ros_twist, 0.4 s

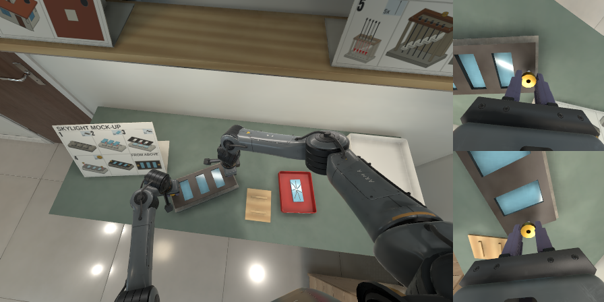R 467 -128 103, 0 0 -100, 99 -16 0, 29. L 462 142 102, 0 0 -100, 21 98 0, 29. Base. Camera 215 -21 975, 37 -14 -92, -36 -93 0

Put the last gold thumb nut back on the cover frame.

right_twist: {linear: {x: 0.000, y: 0.000, z: -0.014}, angular: {x: 0.00, y: 0.00, z: 0.00}}
right_gripper: {position: 0.019}
left_twist: {linear: {x: -0.003, y: 0.001, z: -0.013}, angular: {x: 0.00, y: 0.00, z: 0.00}}
left_gripper: {position: 0.019}
cmd_vel: {linear: {x: 0.000, y: 0.000}, angular: {z: 0.000}}
